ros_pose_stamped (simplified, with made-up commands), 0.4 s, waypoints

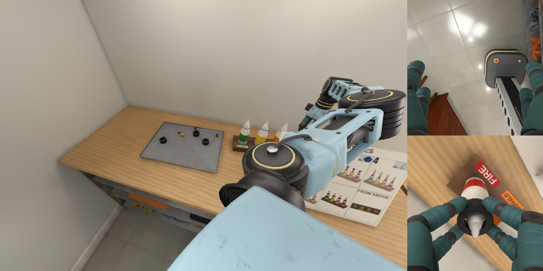R -24 -779 173, 0 0 -100, 31 95 0, 15, tips 19 -16 129, 19 16 130, -19 20 131, -19 -20 131. L 454 341 265, 0 0 -100, 0 -100 0, 112, tips 19 66 131, 19 -66 131, -19 -66 131, -19 66 131. Base. Head -54 44. Camera 99 -68 625, 42 -58 -70, -81 -58 0
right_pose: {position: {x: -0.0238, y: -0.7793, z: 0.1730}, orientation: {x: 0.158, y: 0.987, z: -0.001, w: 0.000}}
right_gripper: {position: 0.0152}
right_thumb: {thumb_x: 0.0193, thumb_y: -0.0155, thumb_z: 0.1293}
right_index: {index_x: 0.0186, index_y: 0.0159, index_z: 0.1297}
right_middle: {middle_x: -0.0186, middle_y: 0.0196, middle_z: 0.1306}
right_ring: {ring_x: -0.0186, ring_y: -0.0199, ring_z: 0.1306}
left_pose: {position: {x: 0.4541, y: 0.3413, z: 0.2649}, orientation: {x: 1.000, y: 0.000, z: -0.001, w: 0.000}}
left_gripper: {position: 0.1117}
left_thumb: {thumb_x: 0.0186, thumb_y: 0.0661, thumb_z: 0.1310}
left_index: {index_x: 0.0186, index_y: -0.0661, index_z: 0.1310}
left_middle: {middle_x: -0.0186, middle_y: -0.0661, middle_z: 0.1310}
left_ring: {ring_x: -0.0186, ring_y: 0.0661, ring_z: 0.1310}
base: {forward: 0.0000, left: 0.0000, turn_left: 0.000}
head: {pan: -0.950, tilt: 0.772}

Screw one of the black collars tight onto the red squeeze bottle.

right_pose: {position: {x: -0.0238, y: -0.7793, z: 0.1630}, orientation: {x: 0.159, y: 0.987, z: -0.001, w: 0.001}}
right_gripper: {position: 0.0005}
right_thumb: {thumb_x: 0.0182, thumb_y: 0.0003, thumb_z: 0.1222}
right_index: {index_x: 0.0196, index_y: -0.0110, index_z: 0.1158}
right_middle: {middle_x: -0.0176, middle_y: -0.0114, middle_z: 0.1155}
right_ring: {ring_x: -0.0176, ring_y: 0.0112, ring_z: 0.1156}
left_pose: {position: {x: 0.4546, y: 0.3422, z: 0.2656}, orientation: {x: 1.000, y: 0.000, z: -0.001, w: 0.001}}
base: {forward: -0.0003, left: -0.0001, turn_left: 0.000}
head: {pan: -0.948, tilt: 0.772}
